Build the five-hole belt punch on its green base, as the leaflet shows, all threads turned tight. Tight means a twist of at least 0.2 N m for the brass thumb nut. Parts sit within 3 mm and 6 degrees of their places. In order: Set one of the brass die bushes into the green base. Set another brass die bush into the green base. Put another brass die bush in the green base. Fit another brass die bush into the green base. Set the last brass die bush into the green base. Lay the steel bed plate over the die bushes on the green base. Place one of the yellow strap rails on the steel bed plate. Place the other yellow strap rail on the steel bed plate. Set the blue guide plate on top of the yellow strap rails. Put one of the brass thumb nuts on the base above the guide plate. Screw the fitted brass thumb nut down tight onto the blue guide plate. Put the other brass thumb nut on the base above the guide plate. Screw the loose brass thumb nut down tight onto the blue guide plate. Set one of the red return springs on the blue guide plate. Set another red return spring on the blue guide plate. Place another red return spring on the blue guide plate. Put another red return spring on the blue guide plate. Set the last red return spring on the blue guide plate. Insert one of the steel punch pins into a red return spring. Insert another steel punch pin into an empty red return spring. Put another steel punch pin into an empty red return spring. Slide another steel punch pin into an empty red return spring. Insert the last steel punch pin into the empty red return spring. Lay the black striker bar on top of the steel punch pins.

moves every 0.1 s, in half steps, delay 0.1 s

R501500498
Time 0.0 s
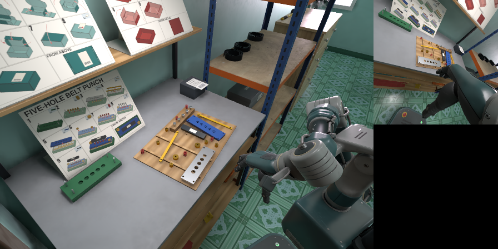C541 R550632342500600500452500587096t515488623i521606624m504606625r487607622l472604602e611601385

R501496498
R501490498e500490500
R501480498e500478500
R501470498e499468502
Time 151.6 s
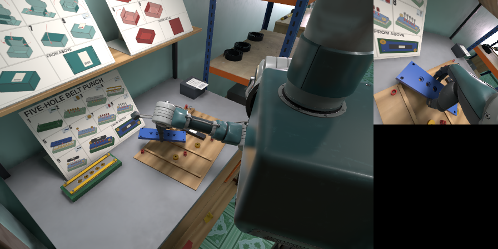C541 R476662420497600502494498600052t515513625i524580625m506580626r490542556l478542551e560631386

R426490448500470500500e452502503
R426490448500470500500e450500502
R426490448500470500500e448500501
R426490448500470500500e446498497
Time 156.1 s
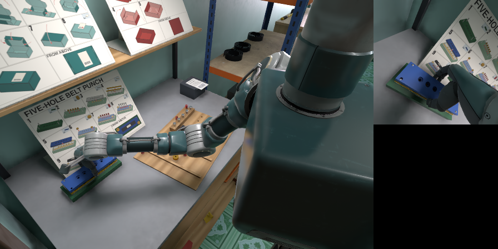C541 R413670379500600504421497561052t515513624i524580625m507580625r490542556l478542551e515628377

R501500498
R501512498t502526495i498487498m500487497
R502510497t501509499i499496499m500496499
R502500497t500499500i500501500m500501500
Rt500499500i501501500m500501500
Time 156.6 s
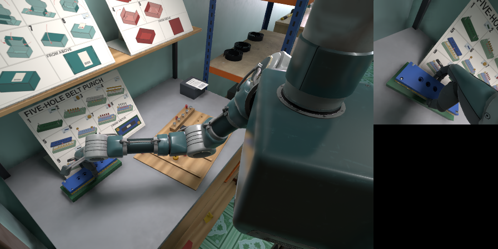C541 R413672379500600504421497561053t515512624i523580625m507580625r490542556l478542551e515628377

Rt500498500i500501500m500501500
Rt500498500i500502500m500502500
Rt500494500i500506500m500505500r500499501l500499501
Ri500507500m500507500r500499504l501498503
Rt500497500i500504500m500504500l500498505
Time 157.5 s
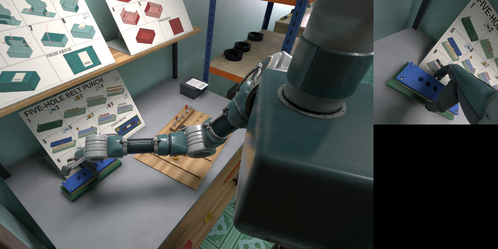C541 R413672379500600504421497561068t515505624i524588625m507588626r490540564l478539556e515628377

Rl500500502
Rl500500502
R501496498
R501484498
R501472498
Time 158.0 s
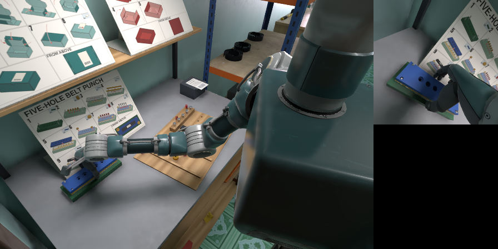C541 R413672379500600504421497561067t515505624i524587625m507588626r490540566l478539559e515628377

R501466498
R501470498
R501482498
hold
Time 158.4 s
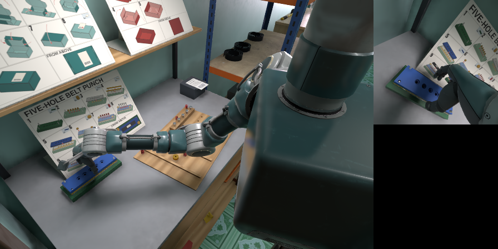C541 R413665379500600505421497561067t515505624i524587625m507588626r490540566l479539559e514627378

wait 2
Rt501499500i499503500m499494498
Rt500493501i496509501m498478490
Rt500487500i494513500m498464472
Rt500485498i494511499m500465460
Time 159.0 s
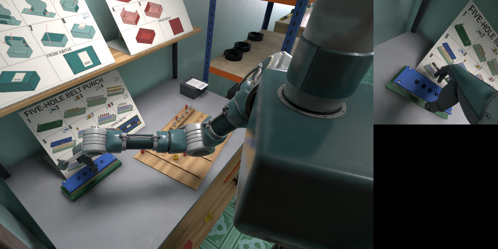C541 R413665379500600505421497561067t515501625i521595626m505572619r490540566l479539559e514627378

Ri495509498m503480463
hold
hold
Rm500500497
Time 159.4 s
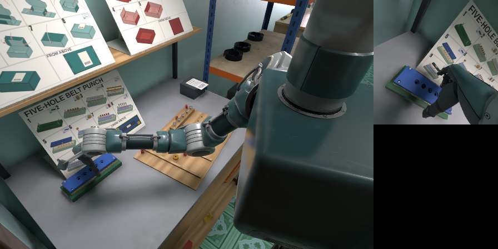C541 R413665379500600505421497561071t515488623i515604624m506544577r490540566l479539559e514627378

hold
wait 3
R518478503t500510501i500496501
R538462509t500516501i500490501
R567472520t500516501i500488500e554508538
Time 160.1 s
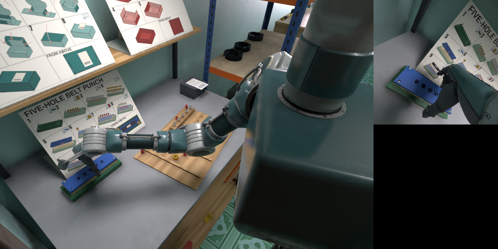C541 R414664379500600505421497561067t515491623i515602625m506544575r490540566l479539559e515627378

R591494527498500499500t500514500i500491499
R603504531t500514500i500491499
R604504529498500499500t500513500i500488500
R603504528498500499500t500511500i500486500
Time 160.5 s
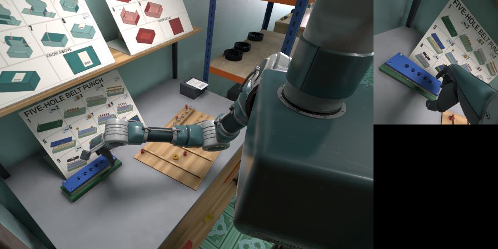C541 R431661385500600504421498561040t515511624i515588625m506544575r490540566l479539559e530629386

R601502529498500499500t500503500i500487500
R601502529t500501500i500495500
R603504531498500499500t500501500i500496500e606470540
R603504531t500502500e609458540
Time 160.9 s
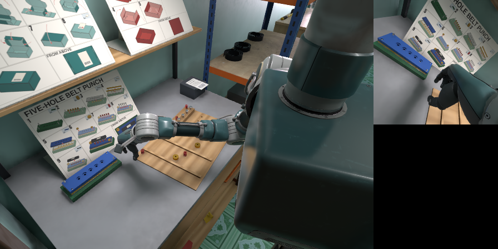C541 R453661391500600502421498561024t515519624i515573625m506544575r490540566l479539559e552628394

R603504531498500499500i500497500e608450534
R601504529t501511498i501488498m500500497r500500498l500500499e609444530
R601504529498500499500t500502500i500498500m500500499r500500501l500500501
R600510528i499503501m500500501r500500501
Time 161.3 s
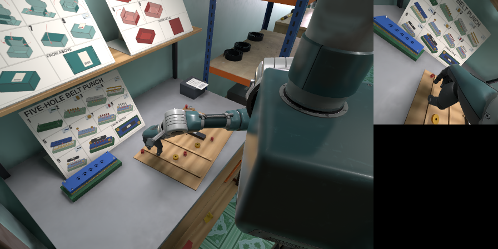C541 R474662398500600501421500561018t515523624i516568625m506544574r490540565l478539559e575618401

R592522525
R562538516500500500500
R529546508t500499500
R507532500
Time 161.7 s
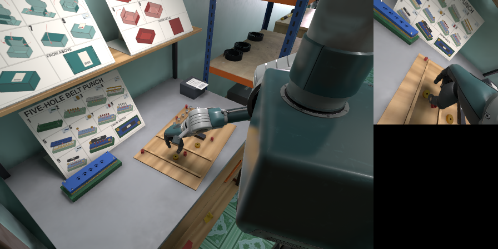C541 R492667403500600500420500560019t515523624i515571626m506544575r490540566l478539560e593607402

R501512498
hold
hold
hold
hold
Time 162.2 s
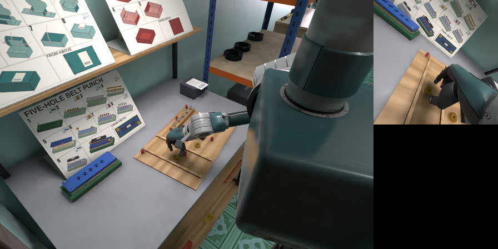C541 R493671404500600500420500561020t515523624i515571626m506544575r490540566l478539560e594608400

R498500499
hold
hold
R500500497
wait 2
R500518497
R500536497
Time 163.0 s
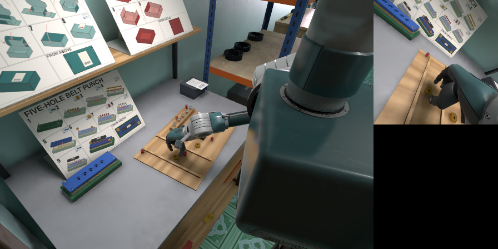C541 R493671404500600500420500561020t515523624i515571626m506544575r490540566l478539560e594608400

R500538497
R498528499
hold
R500504500
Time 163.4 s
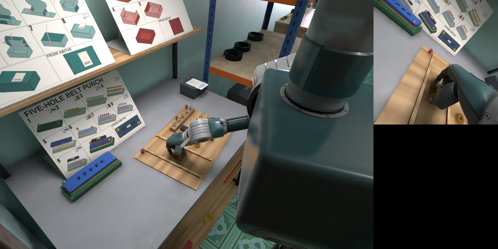C541 R493678403501600500420500561020t515523624i515571626m506544575r490540566l478539560e593611397

hold
Rt500504500i500493499
hold
Rt500504500i500494500
Rt500504500i500496500
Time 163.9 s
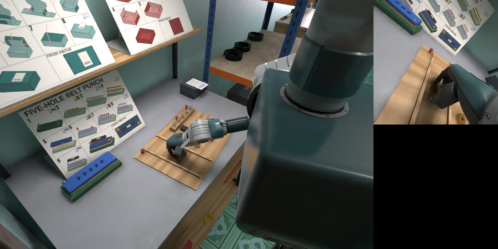C541 R493679404500600500420500561014t515525624i515566625m506544575r490540566l478539560e593611397

Ri501495500
Rl501500499
Rt501509498i502491497m500500497r500500498l501500498
R500500497t501515496i502485495r500500497l501500497
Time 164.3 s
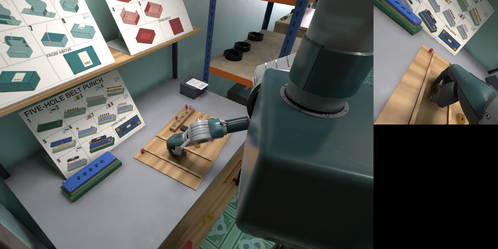C541 R493679404500600500420500561012t515527625i516563626m506544575r490540566l479539560e593611397

Rt501517495i502485494m500500497r500500497
Rt501518495i502484495m500500497r500500497l501500497
Rm500500497r500500497
Rm500500497r500500497l500500498
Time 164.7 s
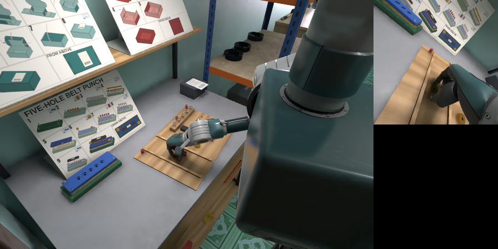C541 R493679404500600500420500561010t515528624i515562625m507544571r490540563l479539557e593611397

Rt502517495i503483494m500500497r500500497l500500498
R501482498e501484516
R501452498m500500497r500501497l500501498
R487428494500498500500
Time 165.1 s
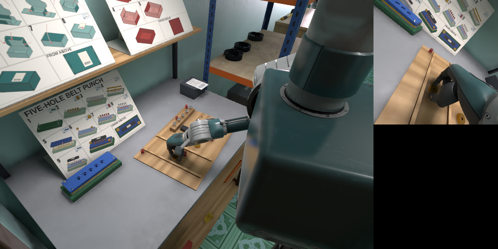C541 R493678403500600500421500561010t515528624i516562625m507544567r490540559l479539554e593610398

R467420484500496500500m500500497l500501498
R440436475500492500500r499501499
R415468465500488500500
R398492458500488500500m500501499r500501499l500501499
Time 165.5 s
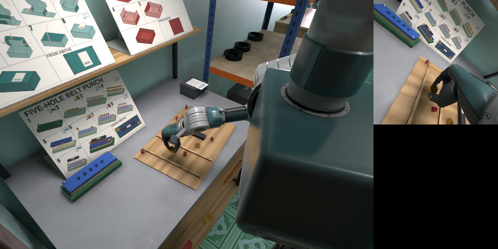C541 R489664402500600500419500559010t515528624i516562625m507544564r490541557l479540552e588609404

R392498456500488500500
R394498456499486502500
R396498457499486502500
R396498457502486501500
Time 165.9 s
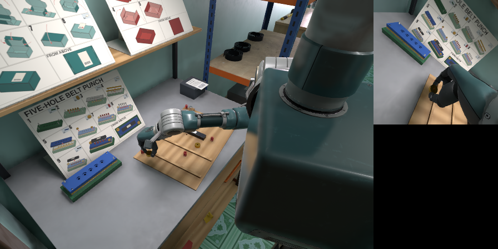C541 R465662392500600500414500550010t516528624i516562625m507545563r490542556l478541551e566621401

R396496457502486501500
R397496455500486503500
R397498455499488502500
R397498455499488502500
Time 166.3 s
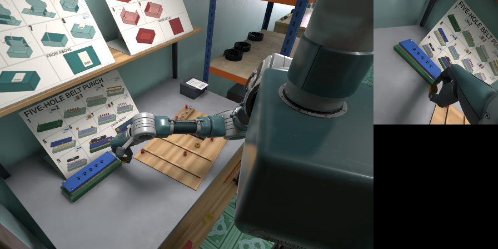C541 R443662384500600501409500541010t516528624i516562625m507545563r490542556l478541551e544626395

R396496457500486503500
R396496457500486503500
R396496457500486503500
R399498456500488503500
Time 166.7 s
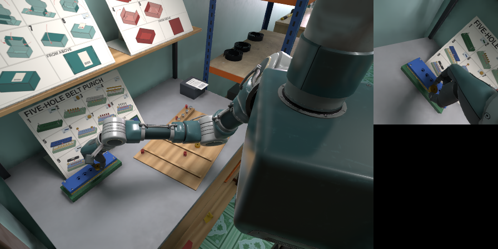C541 R423662376499600501406499533010t516528624i516562625m507545563r490542556l478541551e523626388

R401498457502488501500
R416504463502488501500
R439514472500492503500
R465518483499496502500
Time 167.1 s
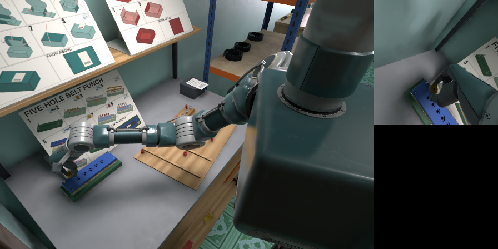C541 R399662367499600501403499523010t516528624i516562625m507545563r490542556l478541551e504620379

R487510494
hold
hold
hold
